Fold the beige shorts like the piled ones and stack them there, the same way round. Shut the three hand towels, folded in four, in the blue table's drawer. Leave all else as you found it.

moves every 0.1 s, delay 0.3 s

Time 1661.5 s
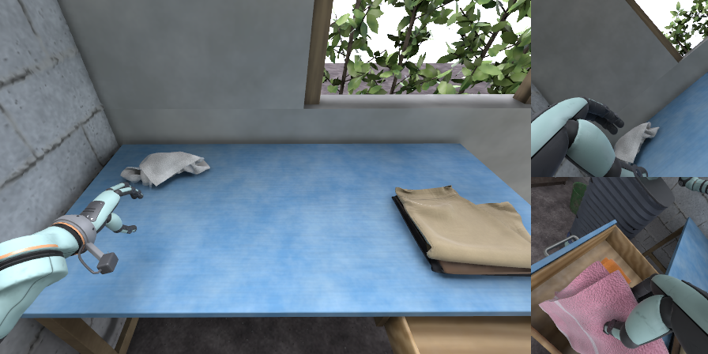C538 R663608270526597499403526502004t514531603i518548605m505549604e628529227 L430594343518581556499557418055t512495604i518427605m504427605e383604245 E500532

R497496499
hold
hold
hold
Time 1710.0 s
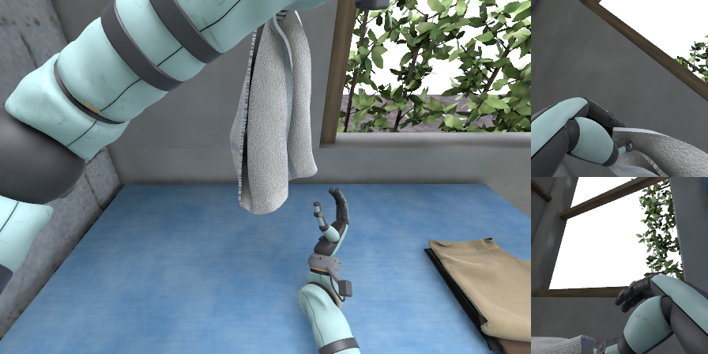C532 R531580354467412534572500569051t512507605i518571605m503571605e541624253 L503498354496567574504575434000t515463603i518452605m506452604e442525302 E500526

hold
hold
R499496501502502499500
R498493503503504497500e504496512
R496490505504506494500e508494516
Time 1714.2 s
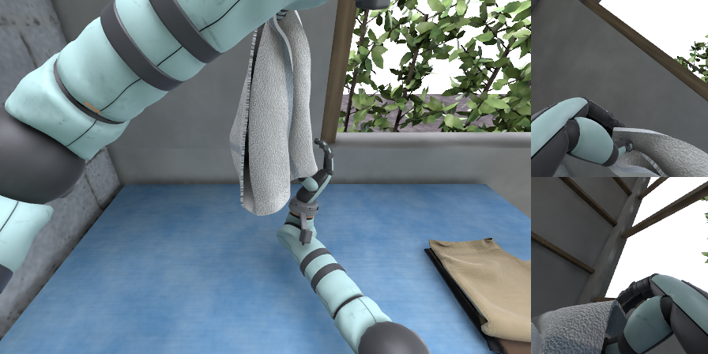C532 R521557365460409506585466541042t513511605i518567605m503567606e541597288 L503498354496567574504575434000t515463603i518452605m506452604e442525302 E500526

Rt500501500i500499500m500499500
Rt500507498i500495499m500496499
Rt500499500i500500501m500499500
Rt500503500i500496500m500495500
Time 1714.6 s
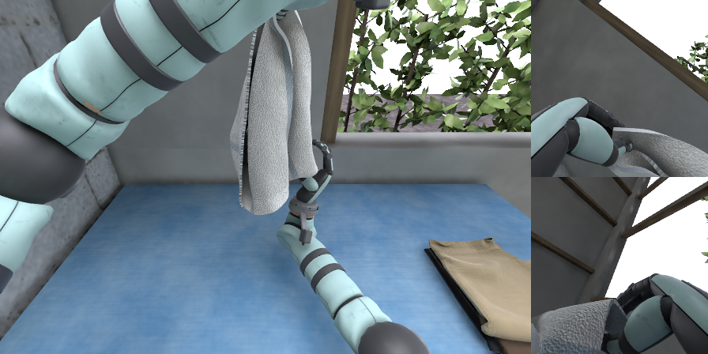C532 R521557365460409506585466541028t513519604i518560605m503561605e541597287 L503498354496567574504575434000t515463603i518452605m506452604e442525302 E500526

Rt500502501
Ri500497500m500496500
Rt501513497i499490498m500496499
Rt499500500i500499500m500499500
Rt500503500i500496500m500496500
Ri500499501m500496501
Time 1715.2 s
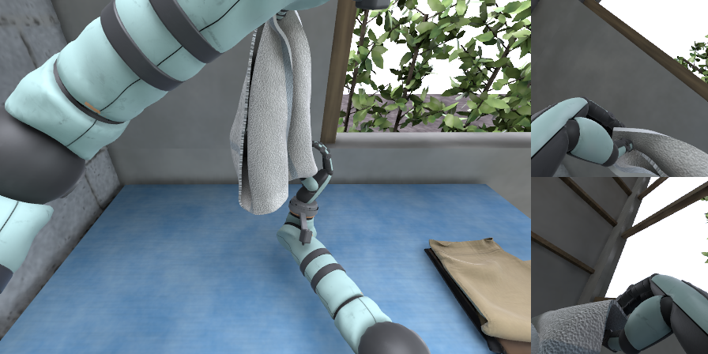C532 R521557365460409506585466541022t513522604i518557605m503557605e541597287 L503498354496567574504575434000t515463603i518452605m506452604e442525302 E500526

Rt500502500
Rt501508498i500495498m500497499
Rt500500501i500499500m500499500
Rt500504499i500497499m500498499
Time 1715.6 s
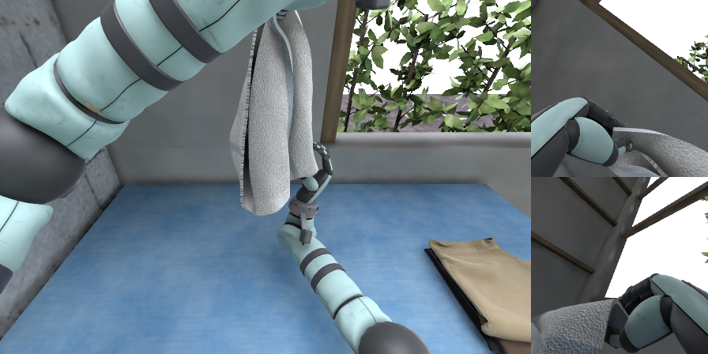C532 R521557365460409506585466541014t513526604i518552605m503553605e541597287 L503498354496567574504575434000t515463603i518452605m506452604e442525302 E500526

Rt501513495i499491497m500494498
Rt499502500i500498500m500497500
Rt499500502i500499502m500497501
Rt499494502i501505502m500497501
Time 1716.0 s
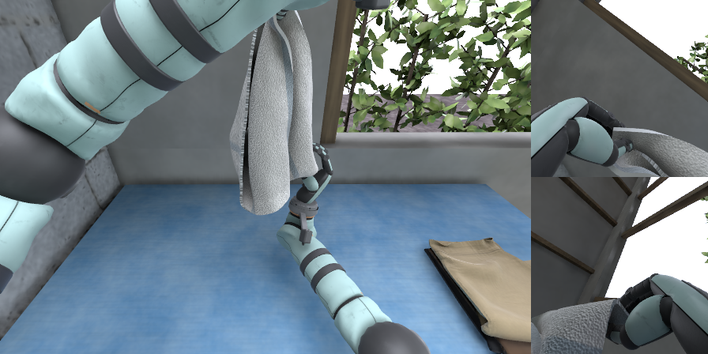C532 R521557365460409506585466541008t513529604i518549605m504551605e541597287 L503498354496567574504575434000t515463603i518452605m506452604e442525302 E500526

Rm500496501
Rm500495500
Rm500495500
Rm500494500
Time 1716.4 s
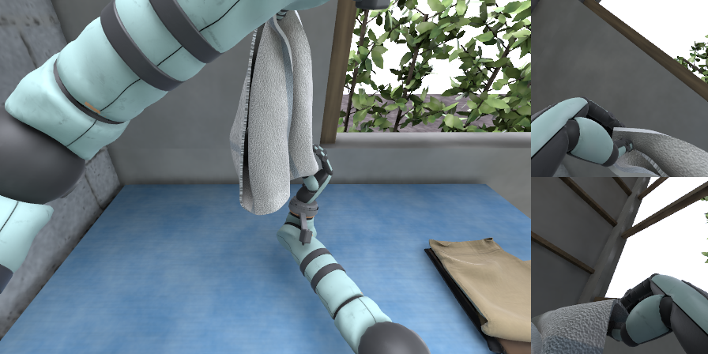C532 R521557365460409506585466541005t513530605i518549606m503546605e541597287 L503498354496567574504575434000t515463603i518452605m506452604e442525302 E500526

Rt501507499i500496499m500498499
Rt503523491i499485494m501494496
Rt505536481i498476488m501489492
Rt506539475i498475486m501486491
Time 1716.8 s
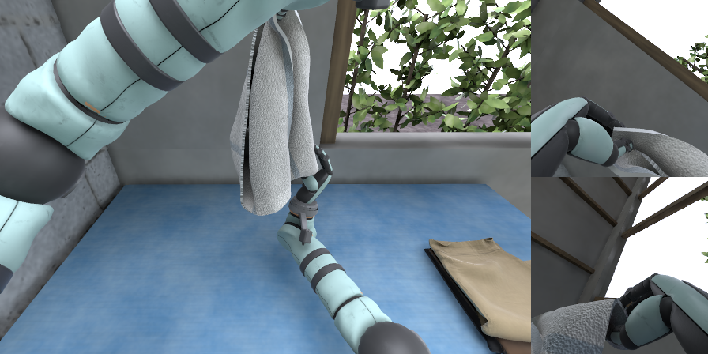C532 R521557365460409506585466541006t512527605i518551606m503541606e541597287 L503498354496567574504575434000t515463603i518452605m506452604e442525302 E500526

Rt506537476
Rm501484490
Rt506537476i498477487
hold
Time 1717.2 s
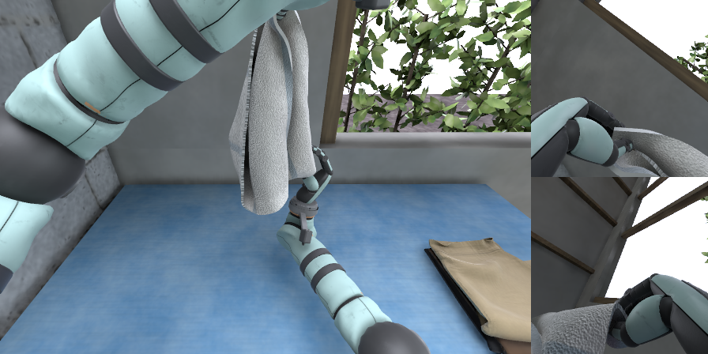C532 R521557365460409506585466541000t513533603i518545604m504543606e541597287 L503498354496567574504575434000t515463603i518452605m506452604e442525302 E500526

Ri498476486m502483490
Rt506538475
hold
hold
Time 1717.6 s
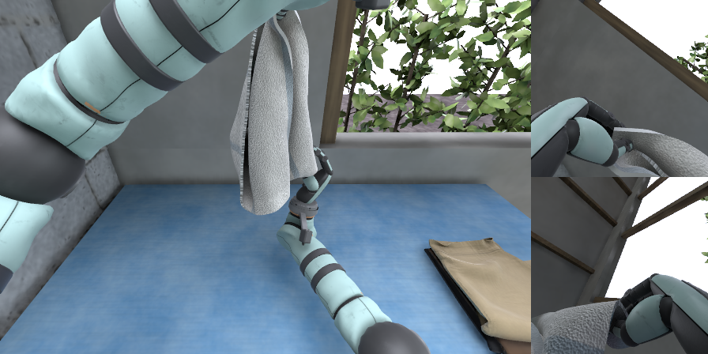C532 R521557365460409506585466541000t513533604i518545604m503542606e541597287 L503498354496567574504575434000t515463603i518452605m506452604e442525302 E500526

Rm502483490
hold
R500498497
hold
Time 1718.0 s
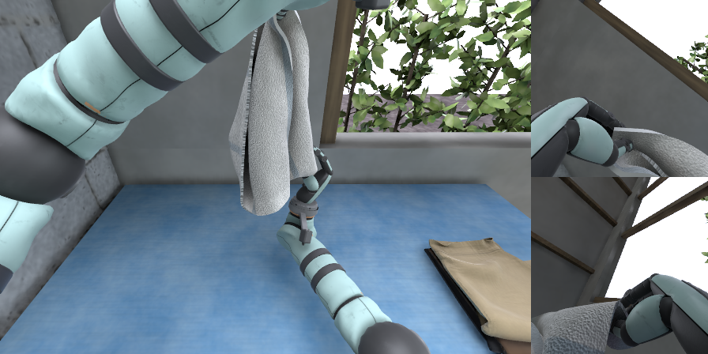C532 R521557365460409506585466541000t513533604i518544604m503542606e541597287 L503498354496567574504575434000t515463603i518452605m506452604e442525302 E500526

Ri498476485
hold
hold
hold
hold
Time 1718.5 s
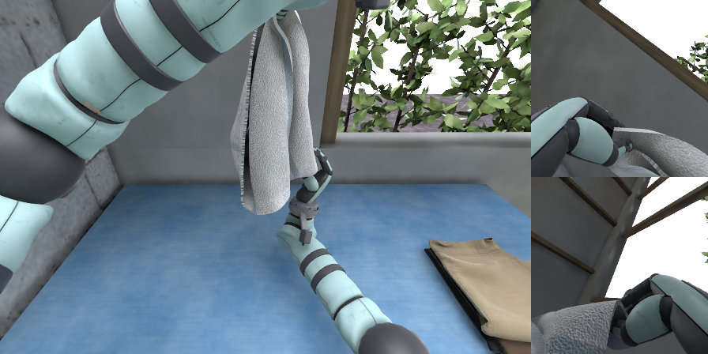C532 R521557365460409506585466541000t513533604i518544604m503541606e541597287 L503498354496567574504575434000t515463603i518452605m506452604e442525302 E500526

hold
hold
R502495498499501498500 L497502497500501500500
R503491498498503495500 L493505497500502500500
R505488498497506493500 L488508496500503500500
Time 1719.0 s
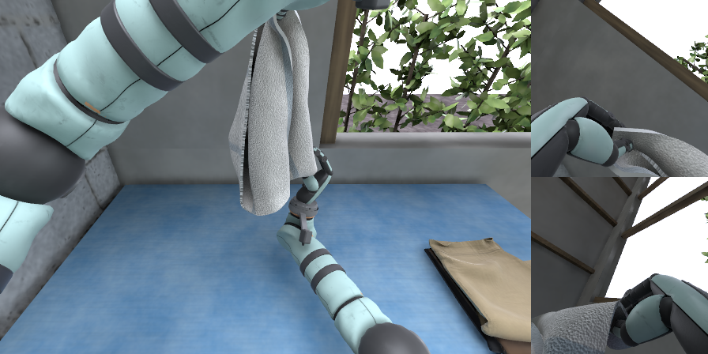C532 R521557365460409506585466541000t513533604i518544604m503541606e541597287 L503498354496567574504575434000t515463603i518452605m506452604e442525302 E500526

R506486498495508491500 L485512496500505500500
R506485498495508490500 L484513496501505500500
R505485498495508489500 L485513496501505500500
R505485498495508489500 L486513496500505500500
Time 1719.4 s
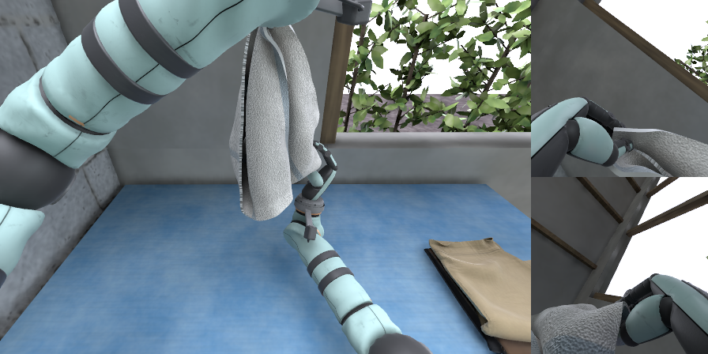C532 R522553365452414514584459536000t513533604i518544604m503541606e546603284 L498502353500566575501575434000t515463603i518452605m506452604e435530303 E500526

R505486498496508490500 L486512497500505500500
R505486497496508490500e514505497 L487512497500505500500e476511497
R504485497495508490500 L488513497500505500500e477510496
R504485498495508490500 L490513497501505500500
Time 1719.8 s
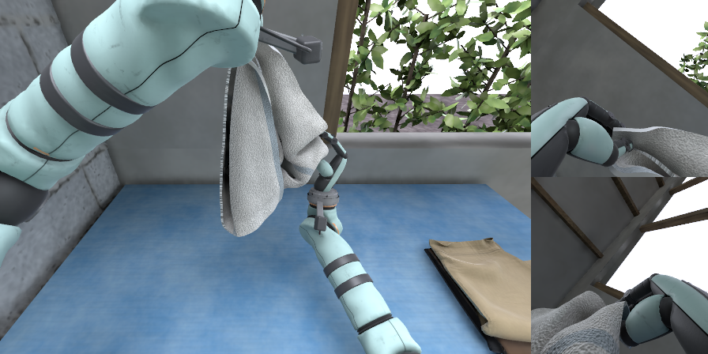C532 R524548365441424527581448529000t513533604i518544604m503541606e552607281 L492509352506565575496576435000t515463603i518452605m506452604e425536303 E500526

R503484497496508490500 L490513498501505500500
R502485497495508490500 L491513498500505500500
R502485498495508490500 L492513498500505500500
R501485497495508490500 L493513499500505500500
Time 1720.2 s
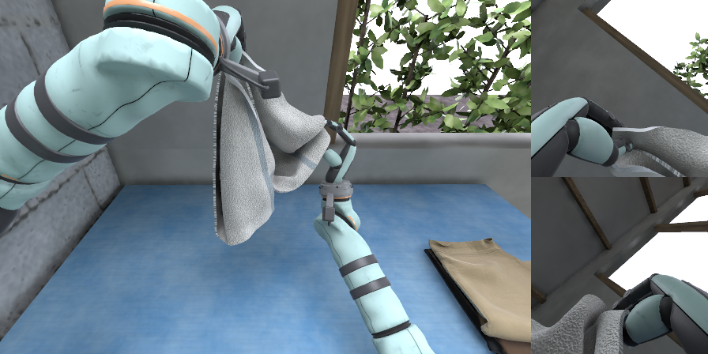C532 R525542365435436541575438524000t513533604i518544604m503541606e556609279 L487515352512564576491577436000t515463603i518452605m506452604e415542302 E500526

R501485496495508489500 L494513499500505500500
R500485496496508489500 L494513499500504500500
R500485496496508490500 L495514500500504500500
R500485496495508490500 L495514500500505501500
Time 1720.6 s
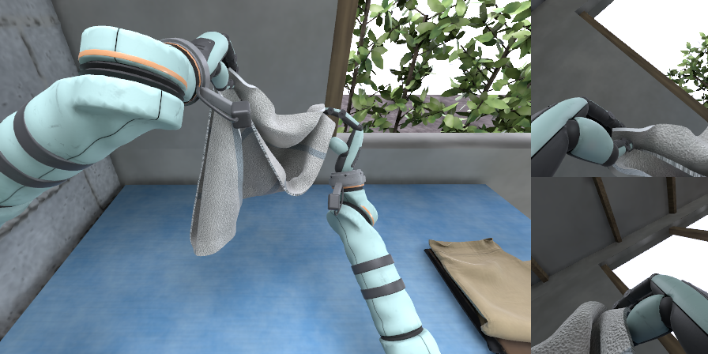C532 R526537365432451554567429521000t513533604i518544604m503541606e558611277 L484522352517564575486577437000t515463603i518452605m506452604e408547300 E500526

R499485495495508490500 L494514500500505501500
R499484494495508490500 L494514500500504500500
R499484494495508490500 L496514500500504500500
R499485494496508490500 L496514500500505500500
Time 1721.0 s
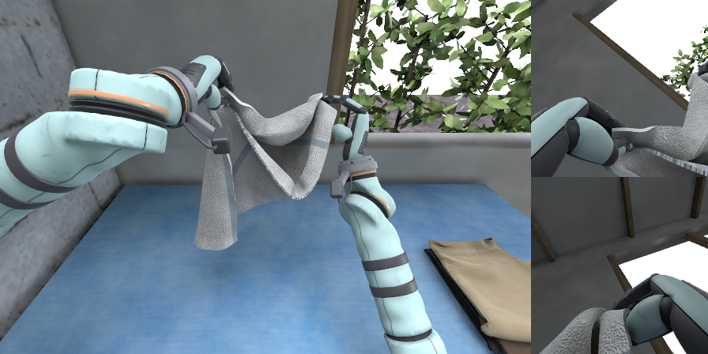C532 R525531364433466566558421518000t513532604i518544604m503541606e557610278 L482529352522564573481577439000t515463603i518452605m506452604e402553297 E500526

R499485494496508490500 L496514501500505500500
R499485494495508490500 L497513501500505500500e489508492
R499485494495508490500 L497513501500504500500e490507493
R498485493495508490500 L498512500500504500500
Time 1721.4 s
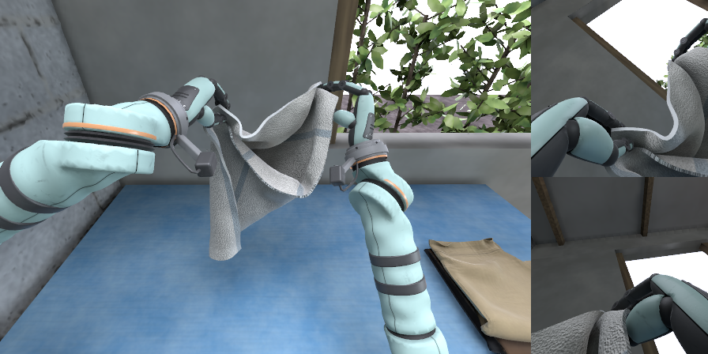C532 R525526363437481576547414518000t513532604i518544604m503541606e556609279 L480536353527564572477577440000t515463603i518452605m506452604e397558294 E500526

R498486493495508490500e504489510 L498512501500505500500
R498486494495508489500e511486511 L499511501500505500500
R499486494495508489500e513484513 L500510501499506499500
R499487494495508490500e513483514 L500510501499507498500
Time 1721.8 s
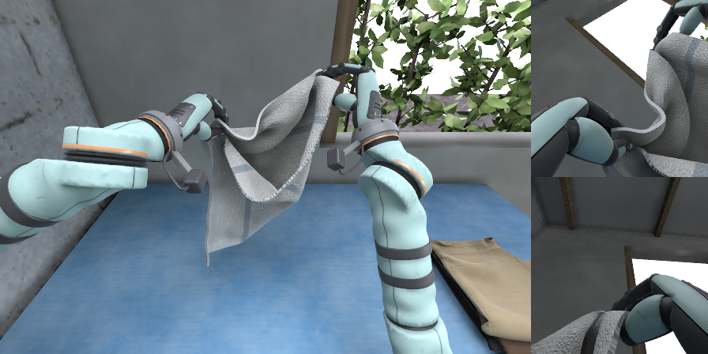C532 R524520361446497584536409520000t513532604i518544604m503541606e556605283 L479542354532564570473577442000t515463603i518452605m506452604e393561290 E500526

R497487494495508490500e507483513 L501509501499508498500
R496487494495508490500e500482512 L501509502498509498500
R495487494495508490500 L501509502498509497500
R495487494495508490500 L501508501498508497500
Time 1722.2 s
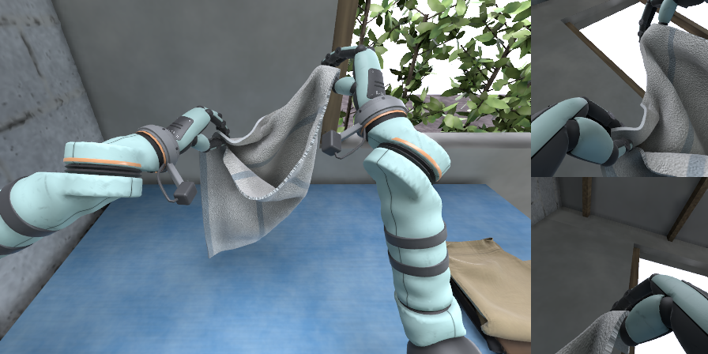C532 R523516359458512590524406524000t514532604i518544604m503540606e560598289 L479547355540564565469577444000t515463603i518452605m506452604e390564287 E500526

R494488494495508489500 L502507501499508497500
R494489494495508489500e498479512 L503507502499509497500
R495489494495507490500e498479511 L503507502498509498500
R496491495496506493500i498476486e498483508 L503504501499506498500
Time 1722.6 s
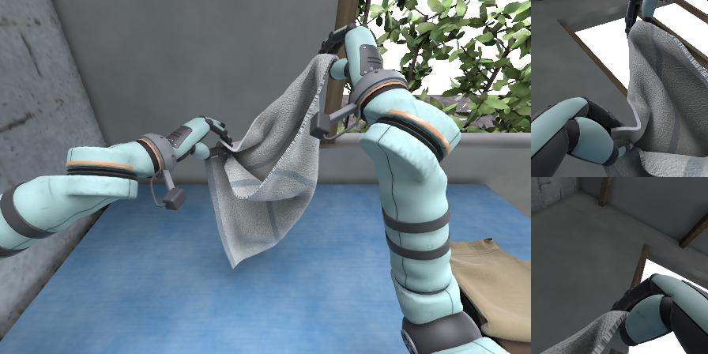C532 R521511357472524593512405529000t514532604i518544604m503540606e558590294 L480552356551564557465576446000t515462603i518452605m506452604e388565285 E500526

R498493496497504496500e501487506 L502501500500504498500
R500496497499502497500
R501497498500500499500
Rt506540474
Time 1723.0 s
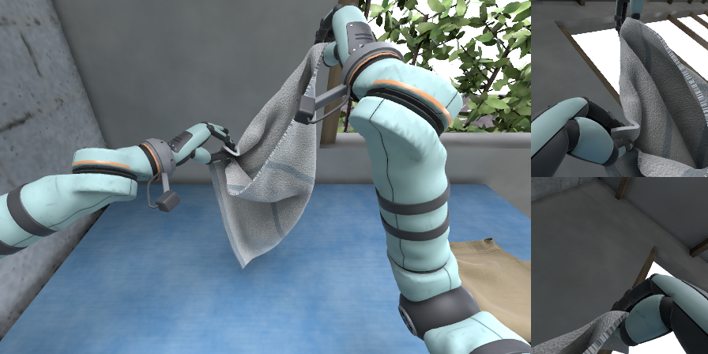C532 R520508356484533593504406534000t514532604i518543604m504540606e557582298 L481554357559563551462577448000t515462603i518452605m506452604e387564284 E500526

hold
hold
hold
R501499499i498476485 L502499498
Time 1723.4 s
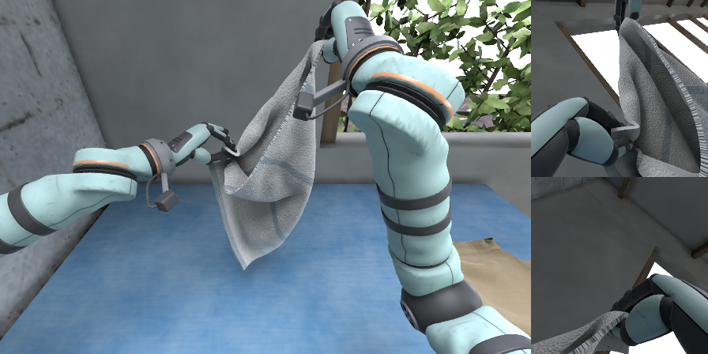C532 R519508356484533593504406534000t514532604i518543604m504540606e557581298 L481554357559563551462577448000t515462603i518452605m506452604e386563284 E500526

hold
R501499499 L502499498
hold
hold
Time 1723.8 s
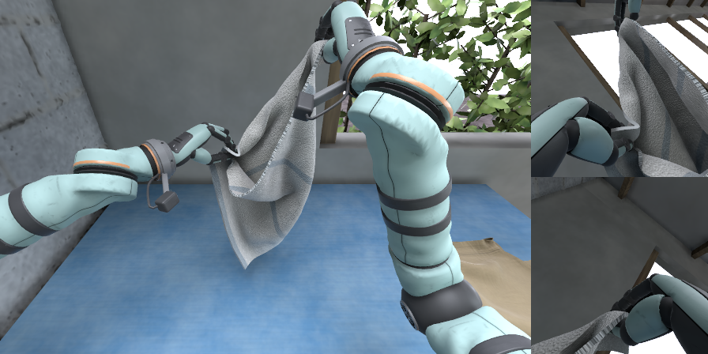C532 R519508356484533593504406534000t514532604i518543604m504540606e558581298 L481554357559563551462577448000t515462603i518452605m506452604e387564284 E500526

hold
hold
hold
hold
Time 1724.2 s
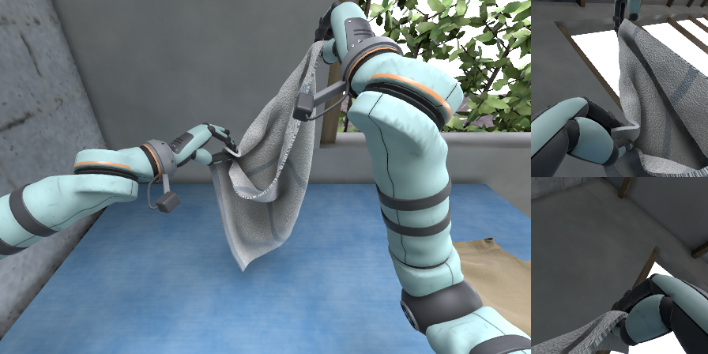C532 R519508356484533593504406534000t514532604i518543604m504540606e558582298 L482554357559563551462577448000t515462603i518452605m506452604e387564285 E500526

hold
hold
hold
Lt504468478i498528485
